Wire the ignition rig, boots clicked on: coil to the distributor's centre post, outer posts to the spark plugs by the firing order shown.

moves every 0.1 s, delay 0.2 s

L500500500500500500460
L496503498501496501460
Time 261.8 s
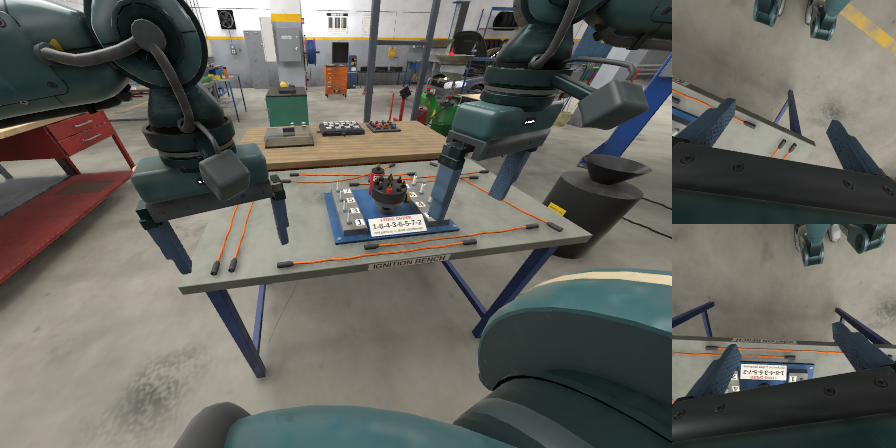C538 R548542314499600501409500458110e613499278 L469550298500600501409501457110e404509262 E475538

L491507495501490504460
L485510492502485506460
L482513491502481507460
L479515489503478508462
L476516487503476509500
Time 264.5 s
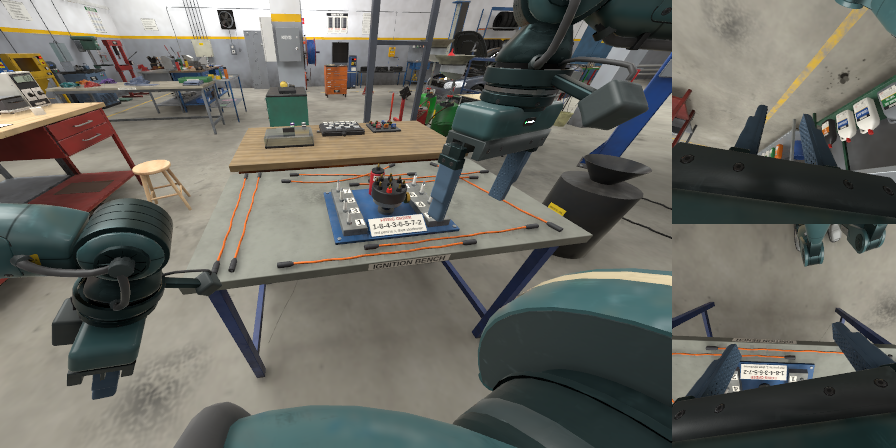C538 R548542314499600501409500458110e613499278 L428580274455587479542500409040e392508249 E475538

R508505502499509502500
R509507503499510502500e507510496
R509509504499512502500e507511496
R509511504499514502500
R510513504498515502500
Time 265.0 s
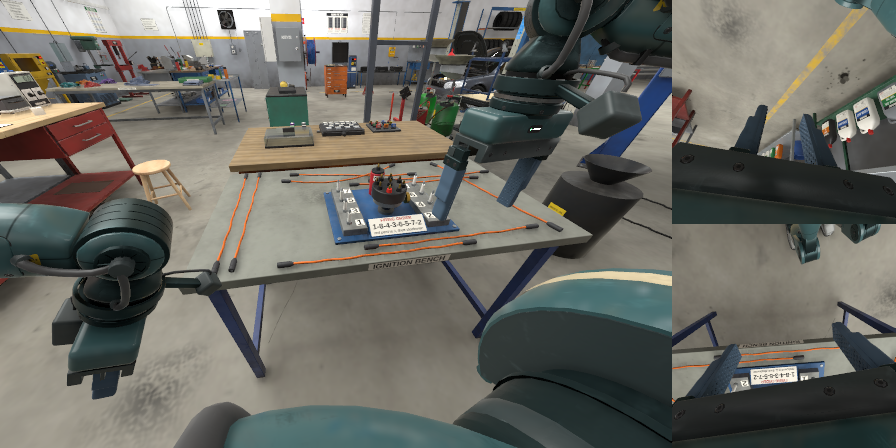C538 R551545315496600499404496471110e616504277 L428580274455587479542500409040e392508249 E475538

R509515504497516503500e509522501 L500500500
R508517503496517503500e509526503
R506519503496517502500e507525504
R503520503495516502500e505524506
R500521503495516501500e504525509
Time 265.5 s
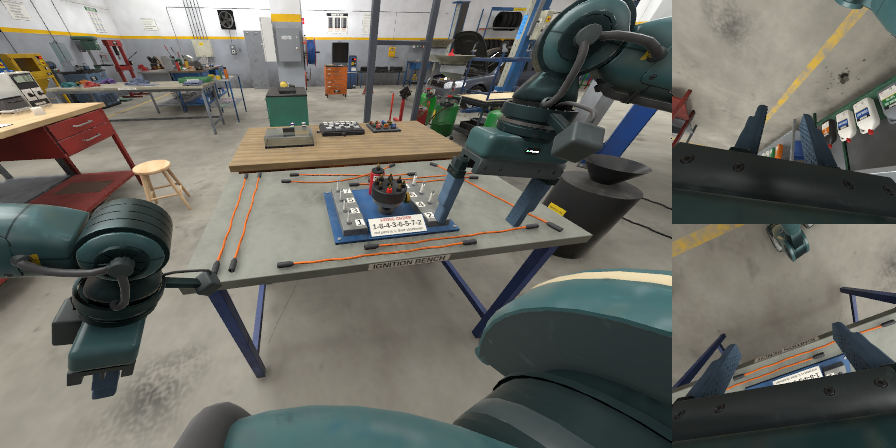C538 R556552317491599496400491500110e621515277 L428580274455587479542500409040e392508249 E475538

R498522503495516500500e502525511
R494523503495515499500e500525514
R491523503495514499500e497525517
R488522502495514498500e495522519
R487520502496513496500e492519522
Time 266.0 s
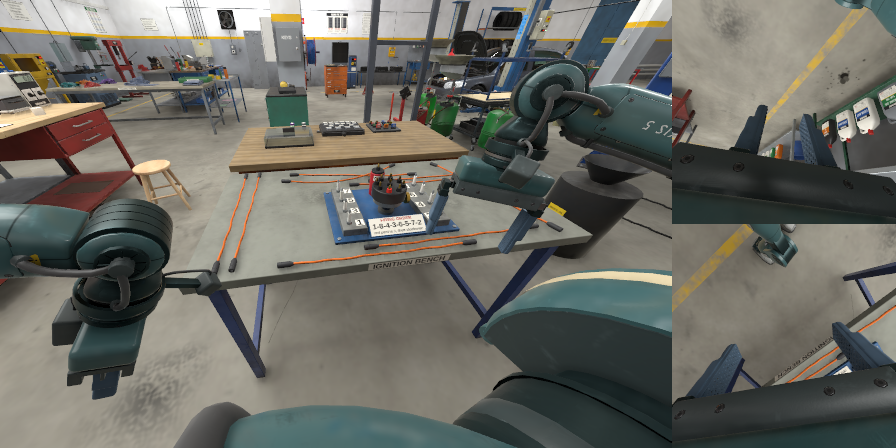C538 R556563318487599491405490529110e622529282 L428580274455587480542500409040e392508249 E475538

R485519501497512494500e489516523
R484518501498511493500e488515525
R484516502499511492500e486508524 Le500499500
R486515503501510491500e485504524
R485513504503511489500e482498526 Le500500499
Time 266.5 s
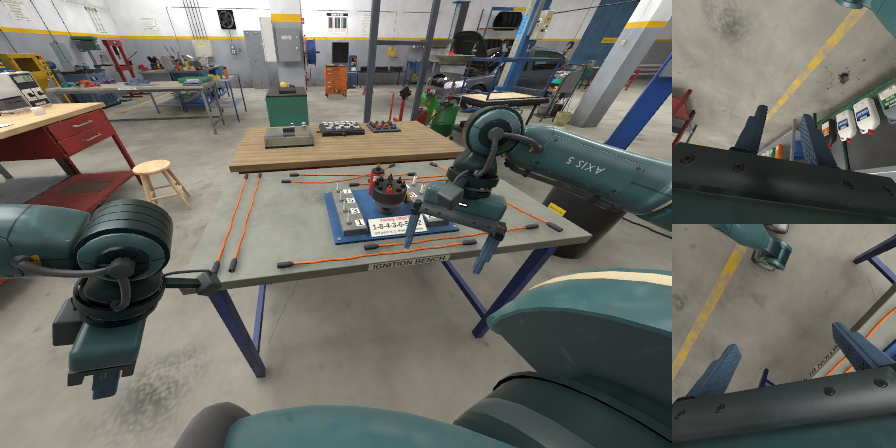C538 R548576320492599486415501553110e617539294 L428580274455587480542500409040e392508250 E475538

R487510503504510489500e483495524
R491508504505509489500e483492520 Le500499500
R494507505507509489500e484490517
R496504506509509489500e485487515
R497502507509508489500e483485515
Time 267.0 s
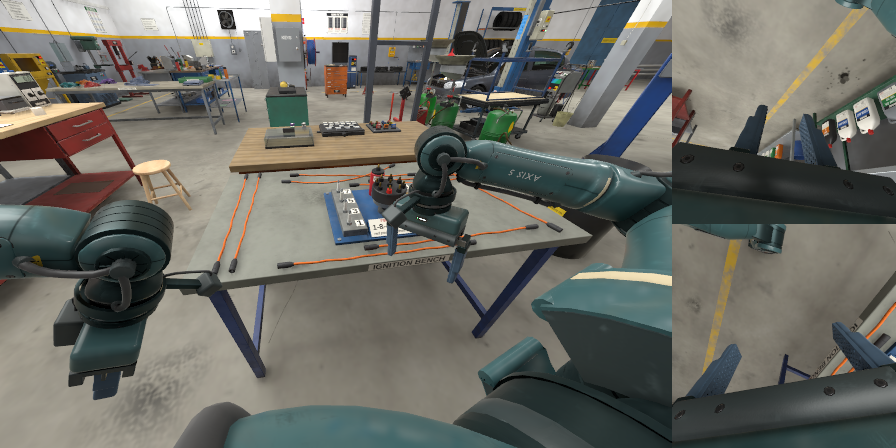C538 R542582321507599490427512567110e608538306 L428580274455587479542500409040e392508250 E475538

R500501508510508490500e484484512
R502500508510508491500e486483509
R503498508510507491500e488484508
R504497508510507492500e488483506
R505497508510507493500e490485504
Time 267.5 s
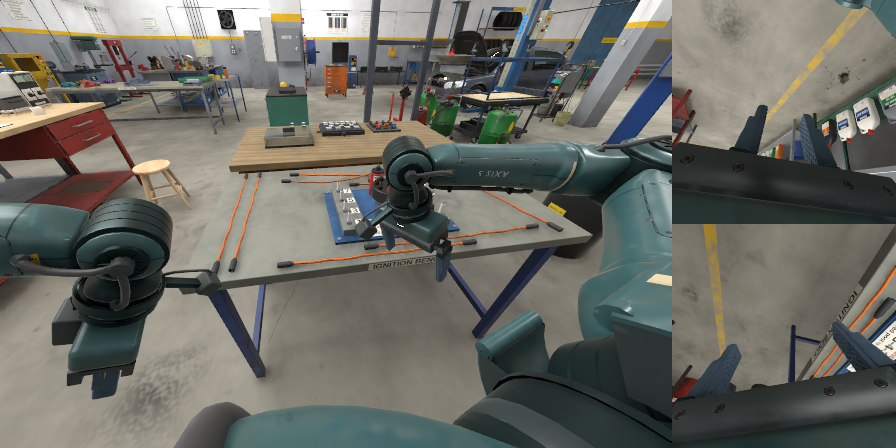C538 R540583325528596505443512581110e600530313 L428580274455587479542500409040e392507249 E475538

R505496508509506494500e492487503
R505496507508504495500e493486501
R504497505507503496500e494489501
R503497504505503497500e496493501
R502498503503502498500e497496501
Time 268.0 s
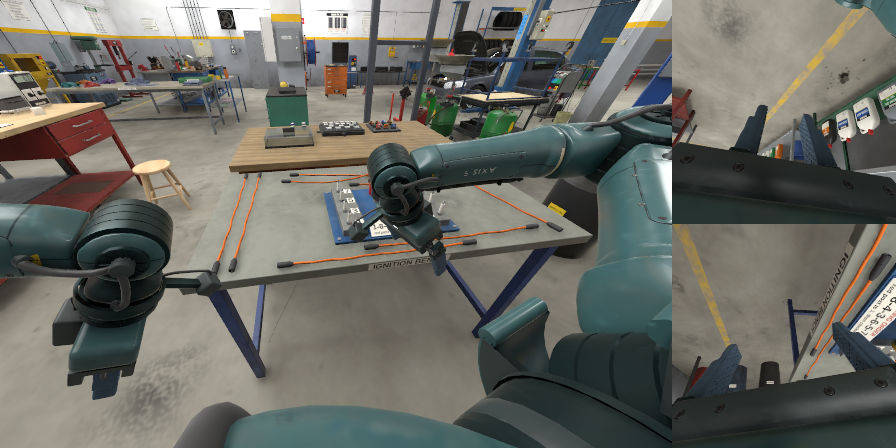C538 R543581330542589518454504589110e594521316 L428580274455587479542500409040e392507249 E475538

R501499502502501499500
hold
hold
B501499499
B505495496
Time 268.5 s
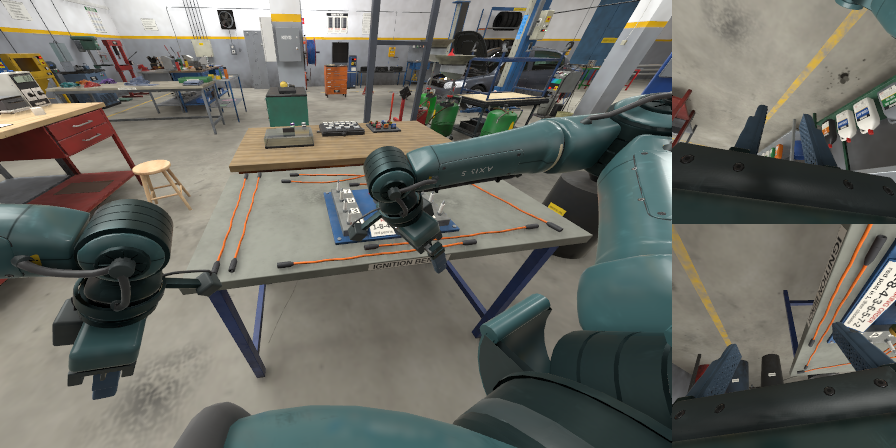C538 R544581331545587522457500590110e593520316 L428580274455587479542500409040e392507249 E475538

R501500500 B512488489
B520480482
B527473477
B530469474
B531468473
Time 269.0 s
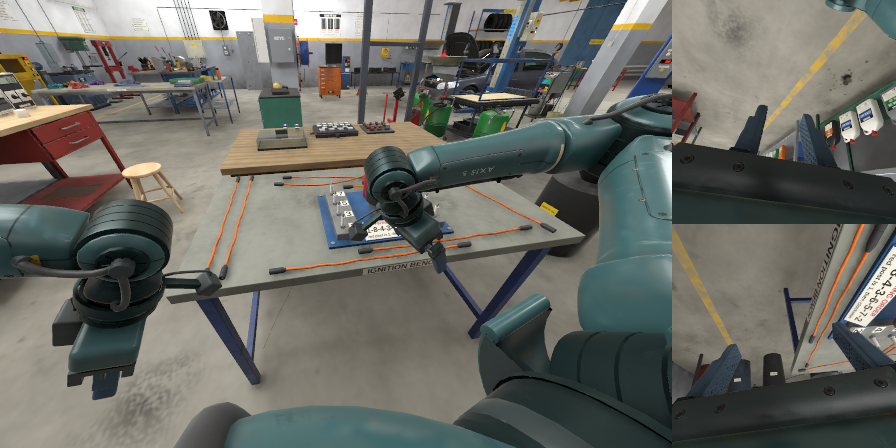C538 R544580331545586522457500590110e594520316 L428580274455587480542500409040e392507250 E475538

B529470474
B525475478
B519481483
B511489490
B505495495
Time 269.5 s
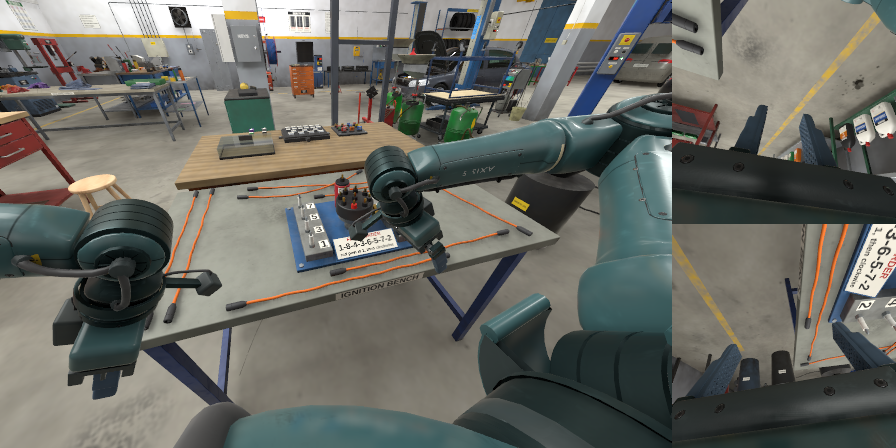C538 R544581331545587522457500590110e593520315 L428580274455587479542500409040e392507249 E475538

R499499498 L499500498500500500500 B508494493
B519486485
B531477477
B539471471
B541470470
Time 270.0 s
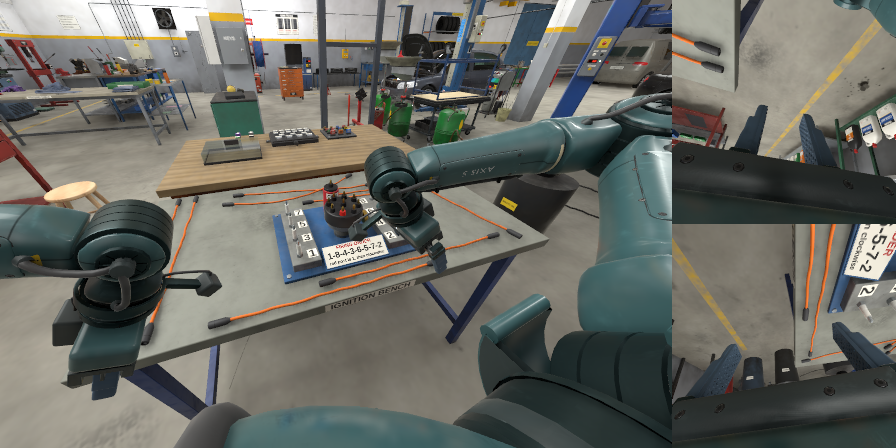C537 R544580331545586522457499590110e594520317 L428580274455587480542500409040e392508250 E475538

B539471471
B532476476
B523483483
B510493492
hold
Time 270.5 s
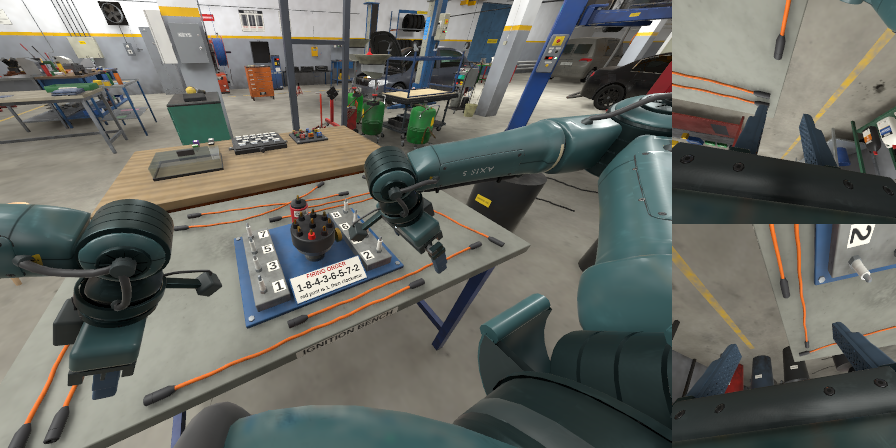C538 R544581331545587522457500590110e593520315 L428580274455587479542500409040e392507249 E475538

hold
L500500500
hold
hold
hold
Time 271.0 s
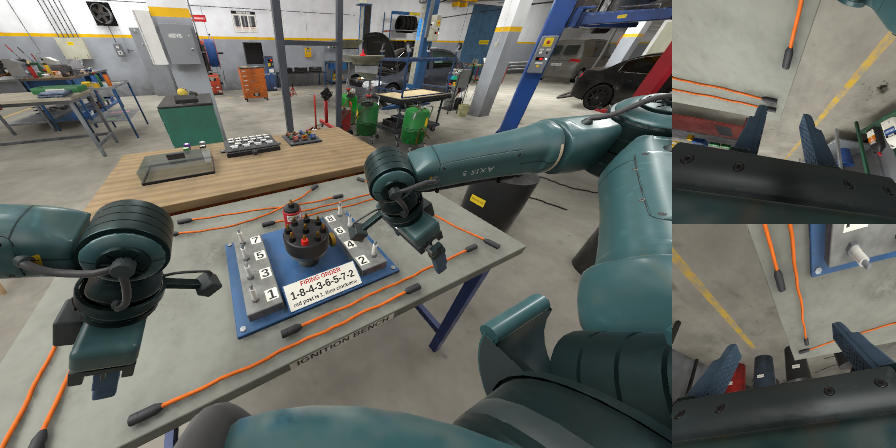C538 R544581331545587522457500590110e593520316 L428580274455587479542500409040e392507250 E475538

R500501500 L500501500
R500507500e500507500 L500507500e500507500
R500513500e500514500 L500513500e500514500
R500514500e500515500 L500514500e500515499
R500509500e500510500 L500509500e500510499
hold
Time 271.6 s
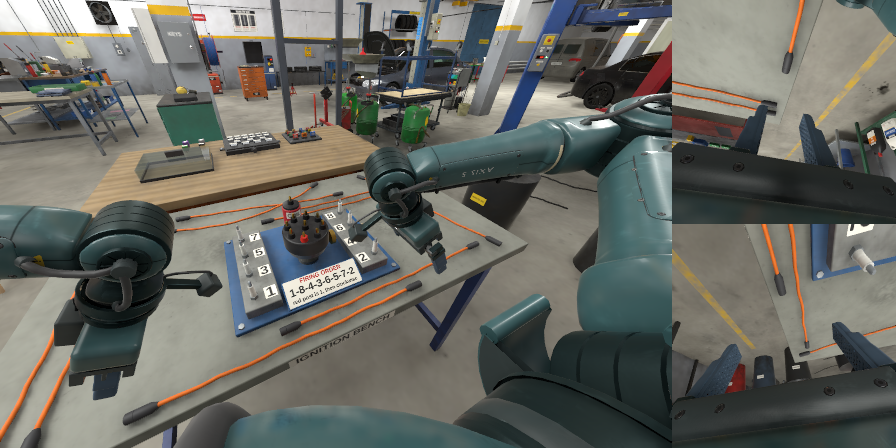C538 R544581331545587522457500590110e593520316 L428580274455587479542500409040e392508250 E475538

hold
hold
R500501500 L500501500
hold
E509502
E533506
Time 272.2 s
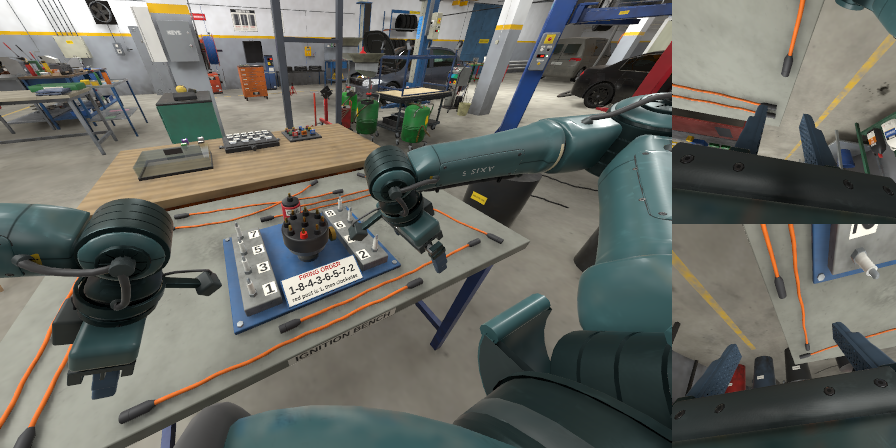C538 R544580331545587522457500590110e593520316 L428580274455587479542500409040e392507249 E475538

E563512
E584516
E587517
E566513
hold
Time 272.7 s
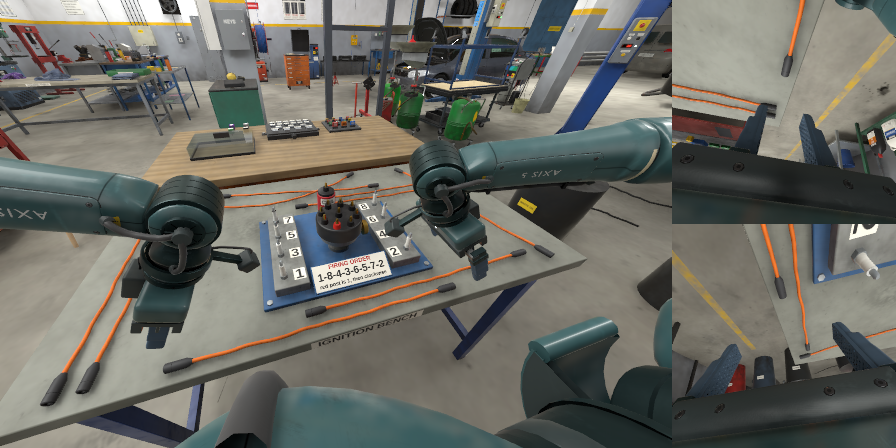C540 R565580320549587512477500597110e610519295 L440579288451587489522500402040e400506272 E487540

hold
hold
hold
hold
hold
